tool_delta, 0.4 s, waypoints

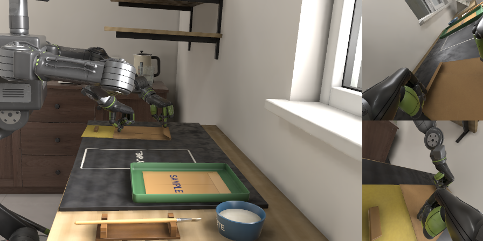R -207 387 1460, 12 98 13, 66 -17 73, 0, tips 21 44 80, 20 34 116, 6 43 74, -10 40 67, -22 39 60. L -46 375 1544, 28 94 -21, -75 35 56, 0, tips 21 -44 80, 17 -49 125, 6 -44 74, -10 -40 66, -22 -39 60. Base. Camera 413, 1 22 97, 100 -6 0

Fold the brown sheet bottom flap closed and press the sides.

R496503493500499501500t501500500i495523510m500500500r500500500l500500500 L500503506499500500500t501500500i500503499m500500501r500500500l500501501 B500500500
